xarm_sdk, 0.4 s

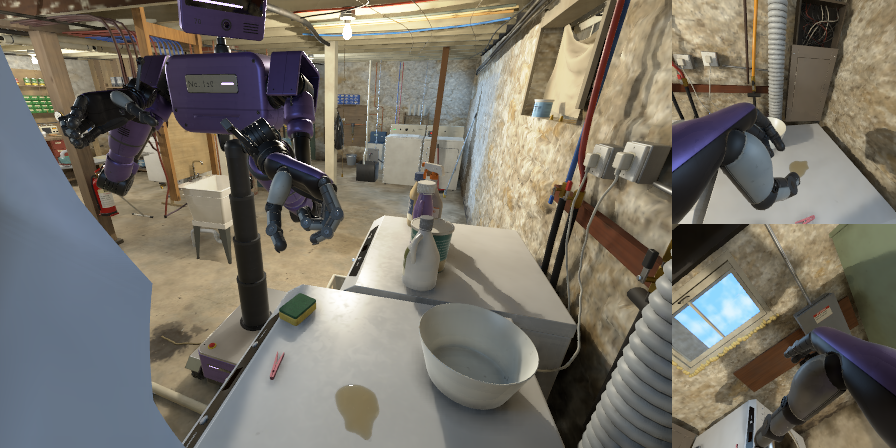R 608 13 1507, 44 82 -36, 87 -48 -3, 168, tips 26 -19 216, 37 182 218, 7 183 219, -22 184 213, -49 181 180. L 773 701 1295, 63 18 -75, 14 -98 -12, 32, tips 28 -37 211, 29 -115 198, 11 -76 130, -18 -70 116, -38 -69 104. Camera 1301 957 1585, -88 -29 -38, -32 95 1
right.set_servo_cartesian([607.9, 13.4, 1506.9, -174.7, -68.5, 56.1])
right.set_gripper_position(850)
right.move_thumb(26.2, -18.6, 216.2)
right.move_index(36.9, 182.4, 218.3)
right.move_middle(7.0, 183.1, 219.3)
right.move_ring(-21.9, 183.8, 212.8)
right.move_little(-49.1, 180.8, 180.0)
left.set_servo_cartesian([772.8, 701.3, 1294.9, -170.8, -40.3, 2.3])
left.set_gripper_position(164)
left.move_thumb(27.5, -37.2, 210.7)
left.move_index(29.1, -115.4, 198.0)
left.move_middle(11.0, -76.1, 129.9)
left.move_ring(-17.6, -70.0, 115.7)
left.move_little(-37.6, -68.6, 104.1)

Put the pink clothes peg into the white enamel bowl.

right.set_servo_cartesian([608.0, 13.9, 1507.2, -174.8, -68.4, 56.4])
right.move_thumb(26.1, -18.5, 216.2)
right.move_index(36.9, 182.3, 218.3)
right.move_ring(-22.0, 183.8, 212.8)
right.move_little(-49.1, 180.7, 180.0)
left.set_servo_cartesian([792.7, 670.6, 1199.8, -171.2, -27.8, 7.0])
left.set_gripper_position(94)
left.move_thumb(27.9, -47.4, 201.6)
left.move_index(30.1, -108.5, 196.4)
left.move_middle(11.0, -76.1, 127.9)
left.move_ring(-17.6, -71.0, 113.7)
left.move_little(-36.6, -68.6, 103.1)
